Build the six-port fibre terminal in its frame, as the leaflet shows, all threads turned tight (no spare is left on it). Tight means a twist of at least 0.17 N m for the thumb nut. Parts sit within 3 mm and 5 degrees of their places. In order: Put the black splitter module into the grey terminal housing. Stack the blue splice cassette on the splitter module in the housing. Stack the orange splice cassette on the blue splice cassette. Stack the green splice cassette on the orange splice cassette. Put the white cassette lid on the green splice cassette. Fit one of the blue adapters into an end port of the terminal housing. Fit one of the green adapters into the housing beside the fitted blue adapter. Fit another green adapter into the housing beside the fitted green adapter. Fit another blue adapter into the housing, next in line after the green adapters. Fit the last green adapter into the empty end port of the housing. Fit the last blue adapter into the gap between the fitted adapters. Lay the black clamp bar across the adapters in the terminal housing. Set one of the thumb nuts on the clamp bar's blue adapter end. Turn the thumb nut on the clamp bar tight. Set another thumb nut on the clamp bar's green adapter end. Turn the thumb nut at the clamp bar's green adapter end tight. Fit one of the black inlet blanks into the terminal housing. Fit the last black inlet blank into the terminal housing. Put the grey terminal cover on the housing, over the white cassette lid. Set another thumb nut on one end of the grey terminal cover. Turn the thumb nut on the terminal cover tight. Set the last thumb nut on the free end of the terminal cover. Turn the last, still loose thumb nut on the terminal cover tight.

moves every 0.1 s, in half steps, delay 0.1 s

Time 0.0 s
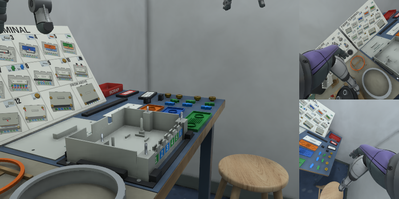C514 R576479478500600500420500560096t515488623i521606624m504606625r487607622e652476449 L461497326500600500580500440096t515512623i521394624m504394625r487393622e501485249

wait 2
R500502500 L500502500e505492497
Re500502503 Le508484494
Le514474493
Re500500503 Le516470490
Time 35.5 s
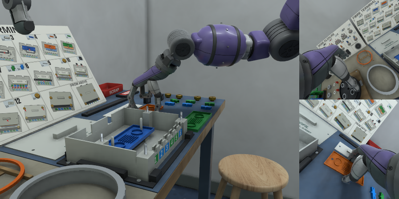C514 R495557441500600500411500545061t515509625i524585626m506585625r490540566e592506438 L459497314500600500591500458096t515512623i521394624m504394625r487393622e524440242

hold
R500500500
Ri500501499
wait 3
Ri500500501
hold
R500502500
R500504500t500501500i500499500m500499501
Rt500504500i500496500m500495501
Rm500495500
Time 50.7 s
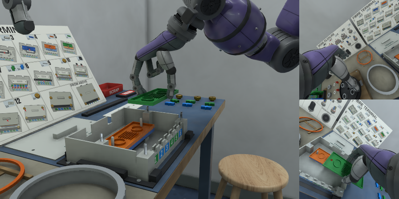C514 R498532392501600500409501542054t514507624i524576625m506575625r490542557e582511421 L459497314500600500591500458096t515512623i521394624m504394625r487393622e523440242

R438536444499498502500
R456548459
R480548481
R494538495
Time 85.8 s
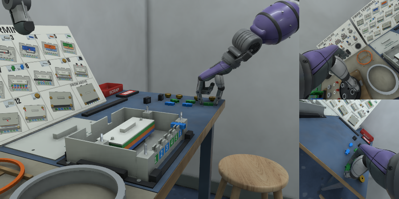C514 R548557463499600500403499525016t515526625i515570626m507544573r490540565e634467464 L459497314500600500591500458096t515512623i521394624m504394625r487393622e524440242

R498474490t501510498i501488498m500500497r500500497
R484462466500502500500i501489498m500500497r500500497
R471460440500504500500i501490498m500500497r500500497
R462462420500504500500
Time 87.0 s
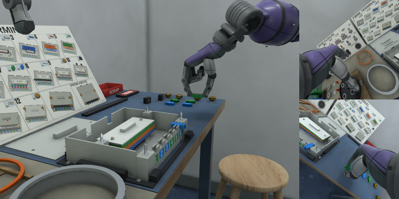C514 R530539422500600500406500534016t515526625i515568626m507545563r490542556e620497448 L459497314500600500591500458096t515512623i521394624m504394625r487393622e523440242

R455474401498506499500e412564425
R455472401500506500500e408552420
R455478401500506500500e411542416
R455490401500506500500e418532414
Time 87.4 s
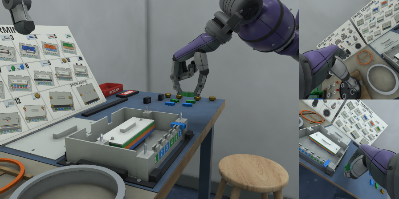C514 R521533402500600500407500537016t515526625i515568626m507545563r490542556e603509434 L459497314500600500591500458096t515512623i521394624m504394625r487393622e523440242

R458506406500506500500e434520420
R469538433500504500500
R482562459
R494564485
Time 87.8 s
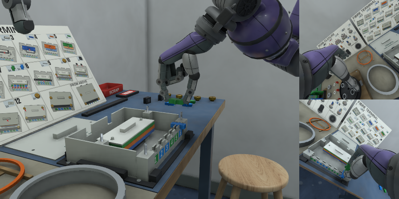C514 R512534384500600500409500541016t515526625i515568626m507545563r490542556e590514418 L459496314500600500591500458096t515512623i521394624m504394625r487393622e524440242

R500548497
R502526501
hold
hold
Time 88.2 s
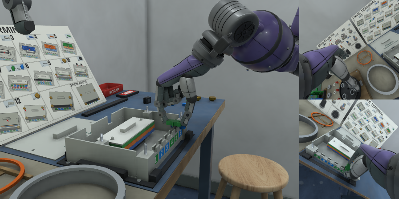C514 R512544382500600500409500541016t515526625i515568626m507545563r490542556e593515416 L459497314500600500591500458096t515512623i521394624m504394625r487393622e524440242

hold
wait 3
R500502500500502500500
R500504500
R500506500
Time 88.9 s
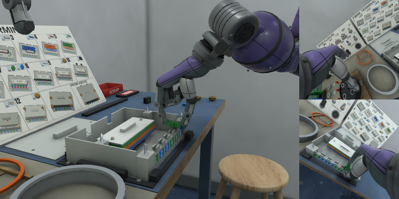C514 R512545382500600500409500541016t515526625i515568626m507545563r490542556e593515416 L459497314500600500591500458096t515512623i521394624m504394625r487393622e524440242

R500506500
R500506500
R500506500
R500506500
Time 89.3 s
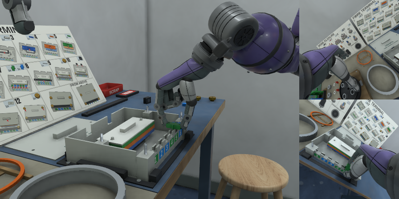C514 R512546382500600500409500542016t515526625i515568626m507545563r490542556e593515416 L459497314500600500591500458096t515512623i521394624m504394625r487393622e524440242

R500506500
R500506500
R500508500
R500508500
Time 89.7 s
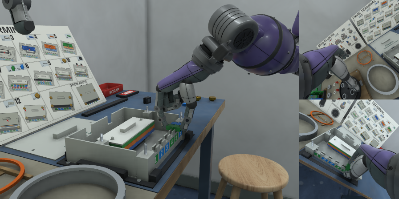C514 R512547382500600500409500542016t515526625i515568626m507545563r490542556e594515416 L459497314500600500591500458096t515512623i521394624m504394625r487393622e524440242

R500506500
R500504500
hold
hold
Rt501505499i501495499
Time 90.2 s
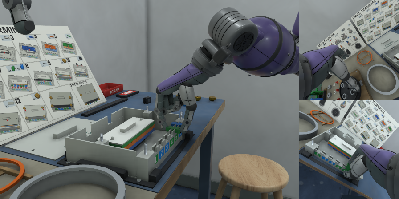C514 R512548382500600500409500542016t515525625i515568626m507545563r490542556e594515416 L459497314500600500591500458096t515512623i521394624m504394625r487393622e524440242

Rt499500500i500500501
Rt500499500i500501500
Rt500498500i500501500
R500500500t500498500i500502499
Rt500497500i500503500
Rt500496500i500505500m500499504r500499504
Ri500503500m500499506r500499505
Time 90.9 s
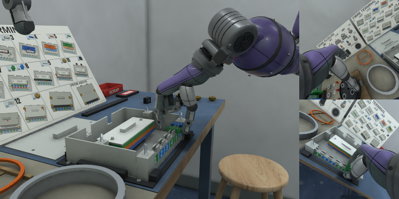C514 R512548382500600500409500542021t515523625i515571626m507545563r490542556e594515416 L459497314500600500591500458096t515512623i521394624m504394625r487393622e524440242

Rm500500506r500499505
Rm499500506r500499505
Rm499499505r500499505
Rm500500502
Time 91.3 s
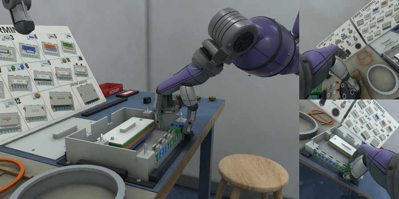C514 R512548382500600500409500542025t515520625i515574626m507544570r490541562e594515416 L459497314500600500591500458096t515512623i521394624m504394625r487393622e524440242

Rm500500502
R500498500
R500488500
R500468500
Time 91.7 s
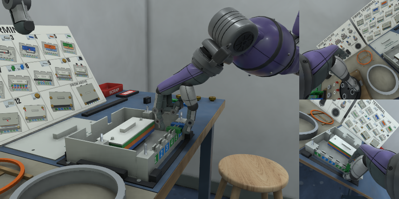C514 R512548382500600500409500542025t515519625i515575626m506543574r490540566e594515416 L459497314500600500591500458096t515512623i521394624m504394625r487393622e524440242

R504448514e486496514
R509430536e487490531
R515438567500498500500
R524462594
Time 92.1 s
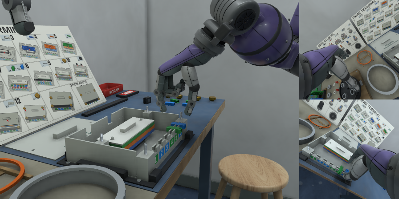C514 R513537386499600500409499542025t515519625i515575626m506543574r490540566e592514419 L459497314500600500591500458096t515512623i521394624m504394625r487393622e523440242

R531496611501496498500
R531512616501496498500
R530518615500496500500e571452587
R530520615500496500500
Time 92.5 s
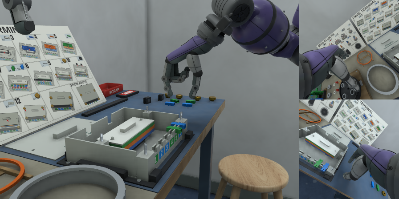C514 R518536408500600500408500539025t515519625i515575626m506543574r490540566e602509434 L459497314500600500591500458096t515512623i521394624m504394625r487393622e524440242

R528520614500496500500
R530520612
R530520612500498500500
R530520612500496500500
